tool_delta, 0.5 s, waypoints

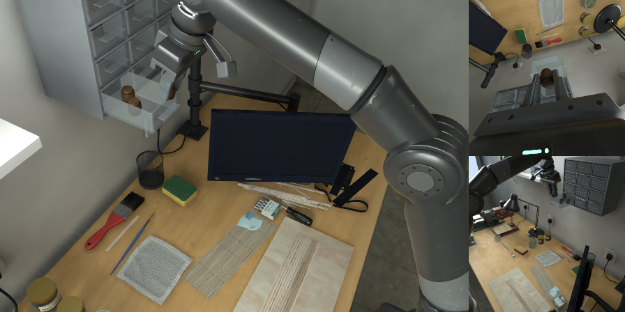R -81 446 607, -27 95 14, -44 0 -90, 26. Camera 1000, 6 71 70, 100 -9 0

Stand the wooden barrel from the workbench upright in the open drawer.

R472499514500500500495
